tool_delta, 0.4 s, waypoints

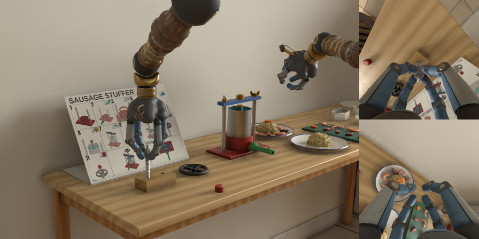R 454 342 2123, -30 61 73, 90 -8 44, 28, tips 0 -24 179, 24 0 179, 0 24 179, -23 0 179. L -98 475 1517, 0 100 0, -81 0 -58, 21, tips 0 20 178, 21 -1 178, 0 -20 179, -19 0 178. Base. Camera 591, 0 24 97, 100 0 0

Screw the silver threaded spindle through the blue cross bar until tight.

R500500500500500500499t500500500m500500500r500500500 L500497462500500498486t500472481i460500470m500541469r540500470 B500500500
